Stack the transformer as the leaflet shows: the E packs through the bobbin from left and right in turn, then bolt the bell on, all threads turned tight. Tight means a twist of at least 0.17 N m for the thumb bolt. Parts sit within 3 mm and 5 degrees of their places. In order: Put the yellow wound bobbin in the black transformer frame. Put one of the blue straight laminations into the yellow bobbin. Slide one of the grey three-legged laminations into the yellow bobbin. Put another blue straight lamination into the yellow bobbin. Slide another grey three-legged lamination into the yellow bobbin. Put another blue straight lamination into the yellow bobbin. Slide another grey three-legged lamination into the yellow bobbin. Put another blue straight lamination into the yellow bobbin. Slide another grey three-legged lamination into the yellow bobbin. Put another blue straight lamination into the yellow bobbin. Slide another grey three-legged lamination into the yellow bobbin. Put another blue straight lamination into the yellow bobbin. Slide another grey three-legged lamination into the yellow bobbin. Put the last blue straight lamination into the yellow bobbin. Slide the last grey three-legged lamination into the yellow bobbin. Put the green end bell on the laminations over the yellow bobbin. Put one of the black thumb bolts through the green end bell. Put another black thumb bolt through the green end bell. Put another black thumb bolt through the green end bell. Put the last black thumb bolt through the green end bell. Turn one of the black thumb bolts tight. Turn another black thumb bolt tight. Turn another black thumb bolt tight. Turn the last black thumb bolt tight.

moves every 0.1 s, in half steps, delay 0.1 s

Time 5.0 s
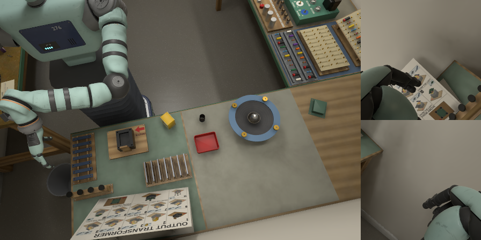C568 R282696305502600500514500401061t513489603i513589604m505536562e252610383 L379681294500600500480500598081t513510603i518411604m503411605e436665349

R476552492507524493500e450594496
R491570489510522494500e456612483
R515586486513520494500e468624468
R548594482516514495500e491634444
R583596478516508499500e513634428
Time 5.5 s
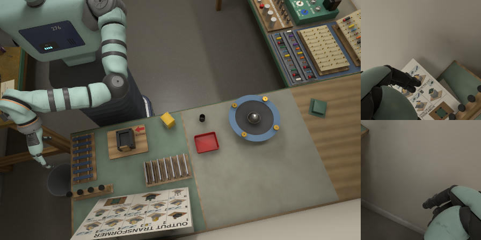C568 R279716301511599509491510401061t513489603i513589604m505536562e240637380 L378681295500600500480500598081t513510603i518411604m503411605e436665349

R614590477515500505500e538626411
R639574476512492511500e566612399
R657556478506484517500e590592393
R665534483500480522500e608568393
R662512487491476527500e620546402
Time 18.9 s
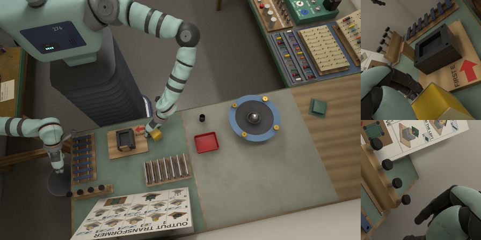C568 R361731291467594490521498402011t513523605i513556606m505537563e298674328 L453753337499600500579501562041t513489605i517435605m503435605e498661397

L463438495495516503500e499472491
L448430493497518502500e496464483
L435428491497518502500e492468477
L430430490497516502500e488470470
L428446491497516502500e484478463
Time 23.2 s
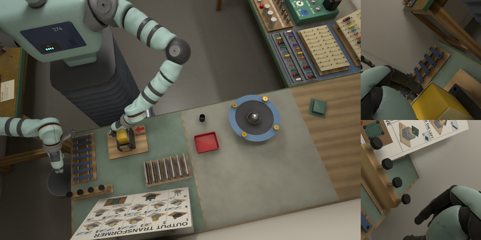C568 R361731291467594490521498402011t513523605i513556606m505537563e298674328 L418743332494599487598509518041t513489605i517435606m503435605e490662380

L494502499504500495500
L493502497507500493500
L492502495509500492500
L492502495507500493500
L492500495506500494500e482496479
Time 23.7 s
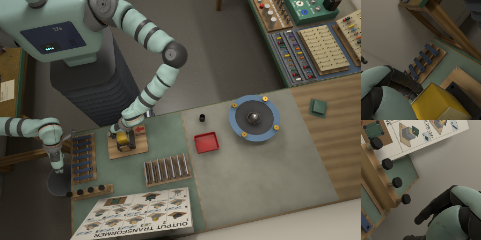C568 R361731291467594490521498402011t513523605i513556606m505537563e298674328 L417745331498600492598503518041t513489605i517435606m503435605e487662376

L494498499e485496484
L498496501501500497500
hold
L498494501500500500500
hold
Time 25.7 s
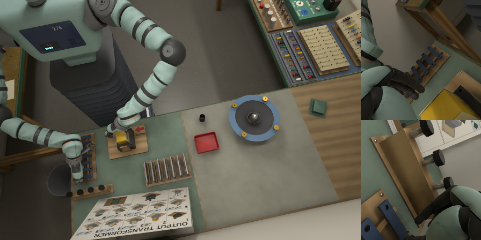C568 R368762285467594491521498402011t513523605i513557606m505537563e313689334 L417738330502600494599499516058t513496605i517425606m503426606e486656374

L523476492486524483500t500493500i500506500m500508500
L530474491485526481500t500490500i500510500m500512500
L531474490485526481500t500490500m500512500
L531474490485526481500t500491500i500510500m500513500e501472502
L532476491487526480500t500490500i500512500m500511500
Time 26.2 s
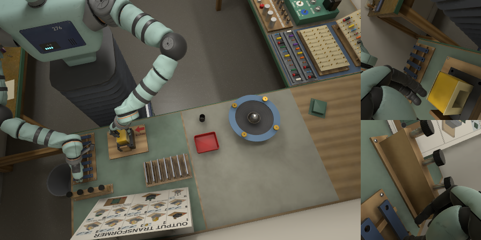C568 R368762285467594491521498402011t513523605i513557606m505537563e313689334 L425732327516596478598483493038t513487605i517434606m503438606e487649375

L528478492487524480500t500490499i500513499m500506499
L517484494488522481500t500490499i500508499m500504499
L511490498489518483500t500495500i500504500
L503494501494510490500t500497500
L499496503t500500499i500502500
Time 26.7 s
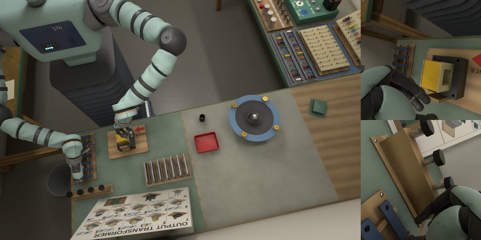C568 R368762285467594491521498402011t513523605i513557606m505537563e313689334 L431728324525589463591465477015t513475604i517447606m503448605e487643375

Lt501493498i500506498m501503499
Lt500499500i500500499m501500500
L498498501499502498500i500499500
R498504501 L504498500497508492500m500499501
R498512501 L511500498494516487500
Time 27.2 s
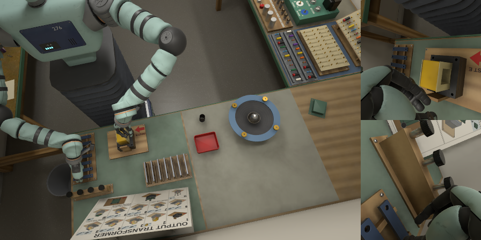C568 R368762285467594491521497402011t513523605i513557606m505537563e313689334 L432728324526589462590463475011t513473604i517449605m504448605e486643375

R497520502 L520504494489522483500
R496524500t500503500i500496500 L530506491489526479500
R498518501t500506500i501494500 L536506489490526478500
R499508503i501494500 L537506488490526478500
Rt500505500i501494500 L537506488490526478500
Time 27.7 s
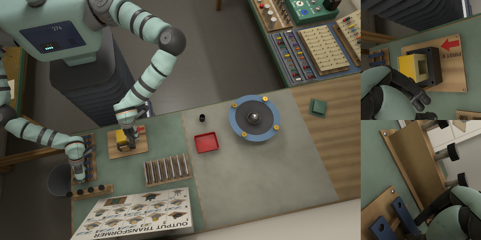C568 R367768285467594491521498402008t513525605i513554606m505537563e315691335 L439729321531581449576447462012t513473604i517449605m504448605e486643375

R498498501t500502499i500497499 L537506488492526477500
Rt501506498i501493497m500500498 L536508486492526477500
Rt501507498i501493497m500500497 L536508486494528475500
Rt501508498i501492498 L537506488494526475500
Rm500500497 L537506488494526475500
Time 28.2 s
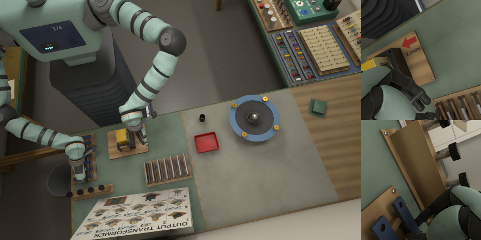C568 R367768285467594491521498402005t513527605i513551605m505537560e315691335 L451732316532568434547428449012t513473604i517449605m504448605e486644375

R499492503m500500497 L537506488497526476500
R498484501 L537508488498526475500
R498470501m500500497e492482488 L539506487498526475500
R498456504 L536506486498526475500e496502493
R500456507500492500500e481480489 L536506486500524474500e492502491
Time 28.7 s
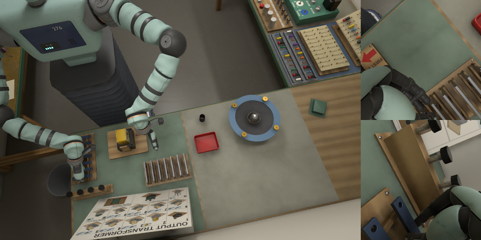C568 R368765285467594490521497402005t513527605i513551606m506537557e314690334 L461734312529560425519420443012t513473604i517449605m504448605e486645375

R501464516501484502500m500501498e479480492 L536506486500524474500e496506493
R505472535500476500500e475480494 L539502487500526474500
R511486555500468500500 L538508490503526475500
R516486563501464502500 L539504487503524475500
R517490567501464502500 L538506485502524473500
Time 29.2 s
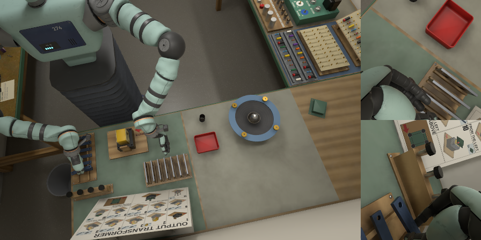C568 R370757293469594483542497409005t513527605i513551606m506538554e306685332 L473737307522554419481421442012t513473604i517449605m504448605e485646373

R516490570500464500500 L538506485503524475500
R517488572502464499500e486490497 L538504485504522473500
R516488570503464501500e490488495 L539504487504522473500
R516488570501464502500e493492497 L537506488504524473500
R516486570500466500500e496492498 L533506488506522472500
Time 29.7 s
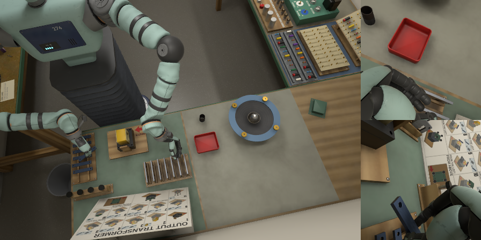C568 R375754311476594475568498427005t513527605i513551606m506538554e301683332 L483739302517552417452430446012t513473604i517449605m504448605e484649372

R516486570500466500500e500492496 L531506490506522472500
R516488570501464502500 L523508492508522471500
R517490567503464501500 L516508495508520471500
R520490561503464501500 L510508496508520471500
R527492554500464500500 L502512499509520473500
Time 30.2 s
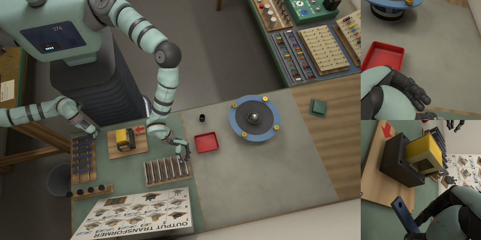C568 R381752331486594468591499458005t513527605i513551606m506538554e301682331 L491742299513554417423453457012t513473604i517449605m504448605e482653369

R535496544500464500500e532484491 L499514503509520473500
R543500534503464501500e540480489 L498514501509520470500e487526491
R550504523503464501500e546480490 L498512501509518470500e491532496
R555508515500464500500e551478491 L499514503511518472500e490530495
R554506511500464500500 L498512501511518472500e487526494
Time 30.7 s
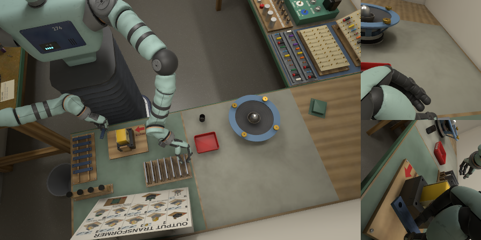C568 R392752340496594466599500488005t513527605i513551606m506538554e310679329 L492747299513558420408478469012t513473604i517449605m504448605e479660367

R548504508500466500500 L497510502511516472500e494534502
R530502507502470499500 L497506502506510480500
R515500505502476499500 L497502502502506489500
R506498501500486500500 L497498502
hold
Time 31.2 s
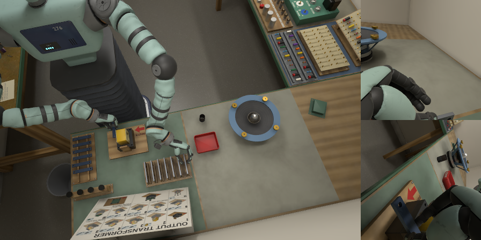C568 R404754342507594466598500519005t513527605i513551606m506538554e321672327 L492750299516562423402500480012t513473604i517449605m504448605e477666367

hold
hold
hold
R502500499503500498500t501512496i502489496 L498504501
R506502494504498495500t501514495i502486495 L498512501
R509506487504496495500t501514495m500500499 L498520501
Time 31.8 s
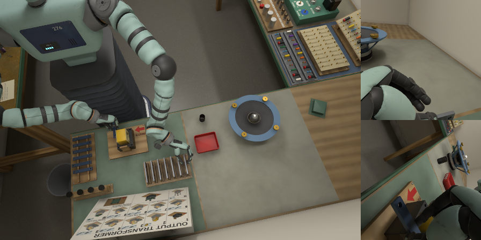C568 R405755341508594468598499521005t513527604i513551606m506538554e322672327 L492752299516561423402500480012t513473604i517449605m504448605e477666367

R511508484504494495500t501511497i502489497 L498526501t500498500i500502500m500503500
R509504487t500504499i500496499 L498524504t500496500i500504500m500505500
R503500493502498496500t500499500i500501500m500500501 L497516502t500496500i500504500m500505500
Rt500499500m500500501 L498508501t500496500i500505500m500505500
R498500501t500499500i500503500 Lt500496500i500505500m500506500
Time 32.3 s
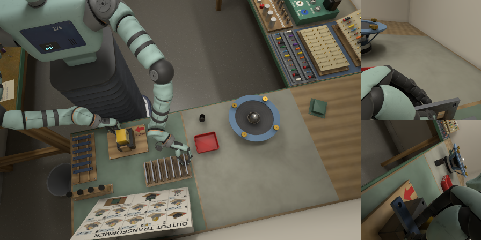C568 R407756338512595471597495524006t513526605i513551606m506538554e322673327 L492758299516561423402500480006t513470604i517452605m504452606e474672366

Rt500498500i500503500 Lt499501500i500505500m500500499
Rt500496500i500506500 Lt500498499i500502499m500502499
R498498508i500506500 Lt500492497i500504498m500503498
R495498518t500499500i500506500 L497496502t501486495i500506497m500505498
R490498537i500504500 Lt501485495i499507497
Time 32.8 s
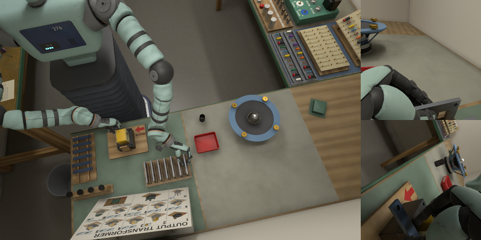C568 R407756339513595471597494524013t513521605i513556605m506538554e322673327 L492758299516561423402500480002t513469604i518455605m504454605e474673366

R487496554 L497494502i499508497m500505498
R481496555i500499500m500499503 L498484501t501487496
R475500547m500500505 L499470503m500506497
R471504525m500500505 L499452503
R471506507m500500504 L497438502
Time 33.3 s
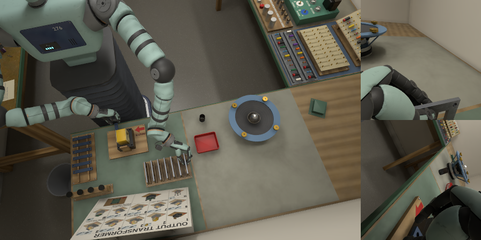C568 R403756351513595471597494524013t513522605i513558605m506537557e318679329 L492756299516561423402500480001t513468604i517455605m503454606e475670367

R481504493m500499503 L496430500
R496500486e504486495 L497430499
R504496476 L498446501
R506496468m499500501 L499466503
R506498468 L500482500
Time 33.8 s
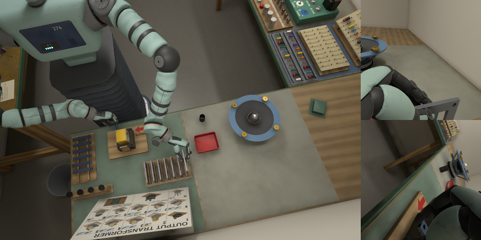C568 R400758347513595471597494524012t513522605i513557605m506536561e316678329 L492739299516562423402500480001t513468604i517455605m503455605e481657369

R504496473m500500501
R503496482
R500496488
hold
hold
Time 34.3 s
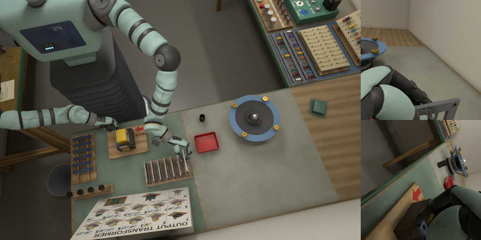C568 R402758341513595471597494524012t513522605i513557605m505536562e317675328 L492738299516561423402500480001t513468604i517455605m503455605e481656369

hold
R497498499 L491496508495502510500
R498498497 L481496515491504523500
L469496522487506527500
L457500530484506531500
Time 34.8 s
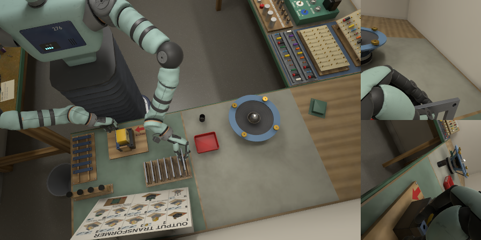C568 R402758341513595471597494524012t513522605i513557605m506536562e317675328 L489738300507559420402488482001t513468604i517455605m503455605e483655371

L452500533485504536500
R498496501500502500500i499499500 L449500532485504536500
R496496505500512500500 L448502533487504535500
R490496511498524501500 L449500532488502534500
R483494518498532501500 L450502534489502535500
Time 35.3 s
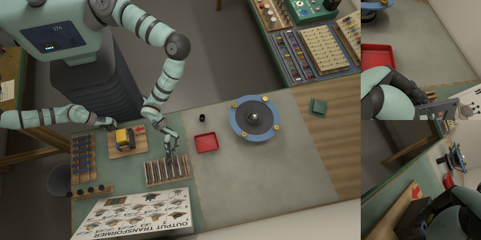C568 R401757341510595470598495517012t513522605i512557605m506536562e316676328 L475739309487546412412455489001t513468604i517455605m503455605e490654379

R475492521500536500500 L448502533488502536500
R471492511500536500500e475536516 L448502533489502535500
R469494496498536501500e478528514 L448502533490502537500
R465494475498538501500e473522513 L449504532490502537500
R462494455498538501500e469512508 L452506533492502536500
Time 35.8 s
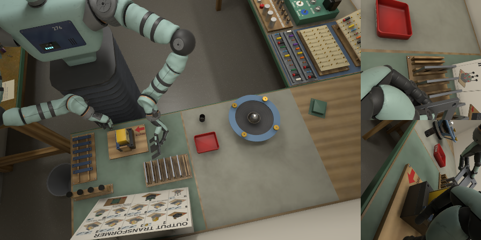C568 R394756342499595468598496483012t513522605i512556605m506536562e309686332 L461740318472530409433426496001t513468604i517455605m503455605e494658387

R459494439498538501500e469502503 L457512532492502536500
R455494426500538500500 L459518533492504536500
R457494421500536500500 L463524535495504537500
R457496421498536501500 L467530538498504537500
R456496419498538501500e485490498 L469534537498504537500
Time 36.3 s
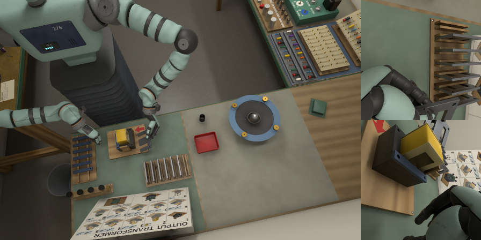C568 R382755323487595471586496449012t513522605i512556605m506536562e300687333 L449745327463513408463407502001t513468604i517455605m503454605e497666395

R456494419498538501500 L472536534498504537500
R458494423499536503500 L474532533500504538500
R457496425499536503500 L476528529504506536500
R463498434498538501500 L484518520504506528500
R470504446498538501500e513506499 L491510513504504521500e500514519
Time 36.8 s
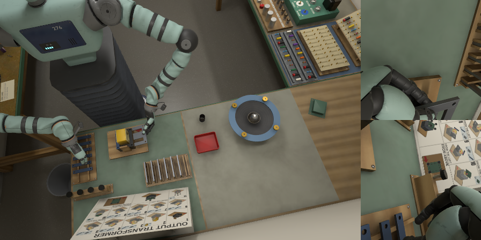C568 R371755303477595477565498424012t513522605i512556605m506536562e297685333 L443754334457500410494400503001t513468604i517455605m503454606e497677405

R478512462498536501500e523512502 L495502508502504511500
R487516475498536501500e529522508 L499498503499502503500
R494518490498538501500e535528511
R499520498498536501500
R498516501498524501500
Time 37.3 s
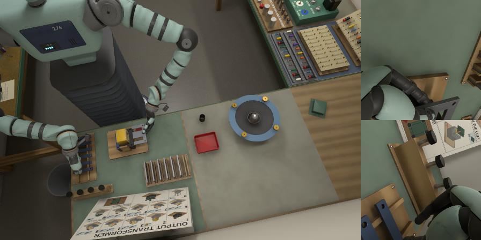C568 R366760293468594488530498405012t513522605i512556605m506536562e303689335 L442755336455497411504400501001t513468604i517455605m503454606e497679408

R499508503498512501500
R499504503
R497500502500502500500
hold
hold
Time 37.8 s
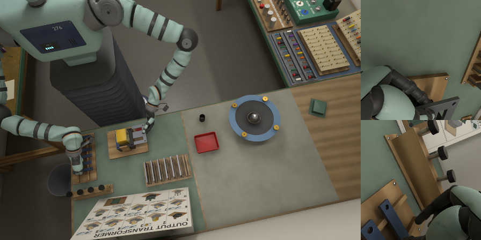C568 R366762293467594491521498402012t513522605i512556605m506536562e307693336 L442755336455497411504400501001t513468604i517455605m503454606e497679408

R498496501 L491500501498500501500
L485504498496500500500
L479506497494498502500
L475508497494498502500
L475504497
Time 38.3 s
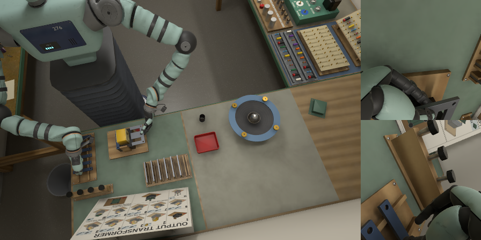C568 R366762293467594491521498402012t513522605i512556605m506536562e307693336 L438757335456494410505400504001t513468604i517455605m503454606e496682408

L475500497
L476498496t501487495i499509496m501505498
L476498496
L477498498
L481498500
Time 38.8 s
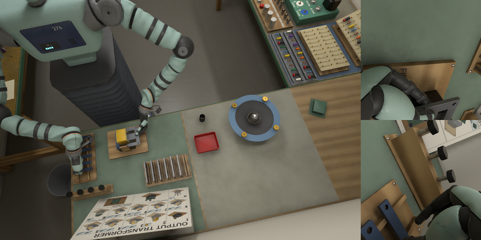C568 R366762293467594491521498402012t513522605i512556605m506536562e307693336 L433758334456493410505400505001t512468604i517455605m503454606e493686405

hold
L496496500
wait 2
Lt501493498i500504499m500503499
L497496499499500498500t501500500i500501500m500501500
Lt500501500i500499500m500499500
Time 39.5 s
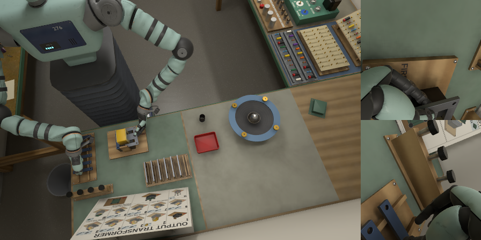C568 R366762293467594491521498402012t513522605i512556605m506536562e307693336 L431758334456493410505400505001t512468604i517455605m504454606e492687404

Lt500501500i500499500m500498500
Lt500502500i500498500m500497500
L497498502t500502500i500497500m500496500
L502498503t500507500i500491500m500490500
L510496505m500489500
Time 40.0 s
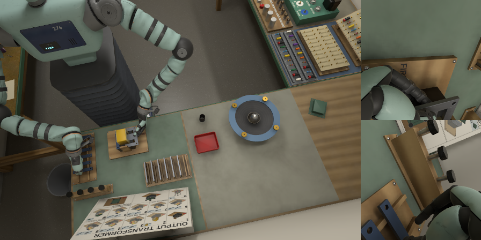C568 R366762293467594491521498402012t513522605i512556605m506536562e307693336 L431758334456493410504400505006t513471605i517452606m504452605e492687404

L524496508i501494500m500494500
L534498509501500502500t500501500i501499500m500501500
L530496507503504505500t500505500i501495500m500497500
L522496505509508506500t500510500i500490500m500491500
L515496502516512511500t500512500i500489500m500489500
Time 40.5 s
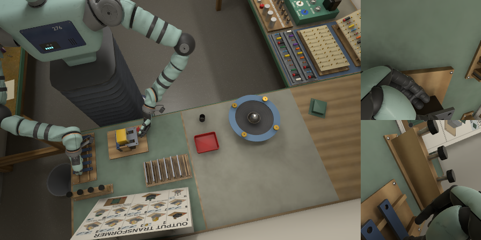C568 R366762293467594491521498402012t513522605i512556605m506536562e307693336 L437758335455494411506400504021t513477605i518444606m504444605e495684408

L506492498524516515500
L505494497527518513500e498524553
L512496500530516509500e490542566
L514494503531514508500
L509492499532516506500
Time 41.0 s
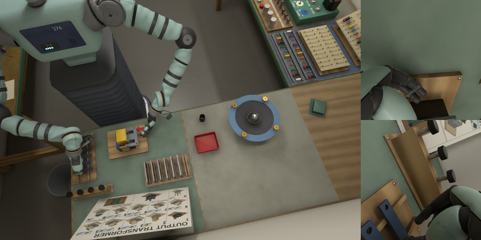C568 R366762293467594491521498402012t513522605i512556605m506536562e307693336 L441758335443508418516403479043t512489605i518433606m504433605e495686417

L507492496534514502500
L507492496536512501500
L508492495537512498500
L507492496535510495500
L506492498535508492500
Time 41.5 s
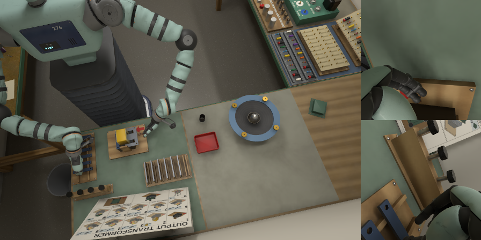C568 R366762293467594491521498402012t513522605i512556605m506536562e307693336 L443758335434529431515415450044t512489605i518433606m504433605e496681408

L504492500536506489500
L501492497534504486500
L497492495534502483500
L494494494534502483500
L491494496533500481500
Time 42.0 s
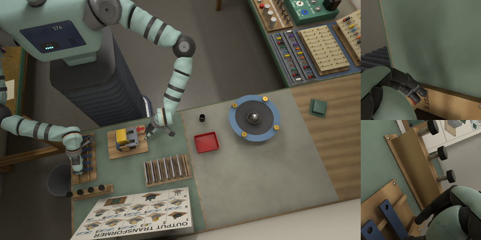C568 R366762293467594490521498402012t513522605i512556605m506536562e307693336 L445758334435556449504435424044t512489605i518433606m504433605e494675394

L487492499531498478500
L486492497529496479500
L486494497528494477500
L486494497527494476500
L485494498526492474500
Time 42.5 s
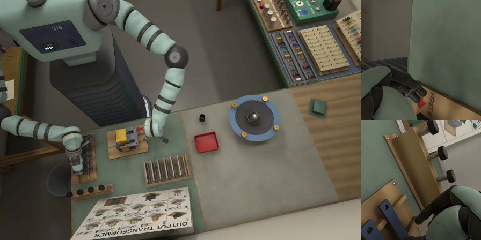C568 R366762293467594491521498402012t513522605i512556605m506536562e307693336 L443757333451582470496463407044t512489605i518433606m504433605e487672380

L485496498526490474500
L486496497524490475500
L486496497523488473500
L486496497522488472500
L485496498521488473500
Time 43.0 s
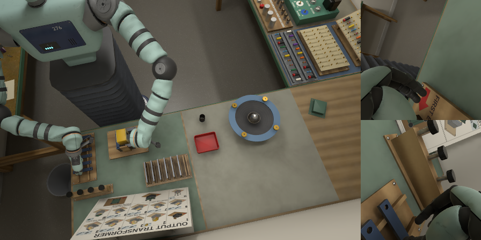C568 R366762293467594491521498402012t513522605i512556605m506536562e307693336 L441757333476596489499488401044t512489605i518433606m504433605e475671367

L486496500515490479500
L485496498508494486500
L477496498503496493500
L472496497
L469498496
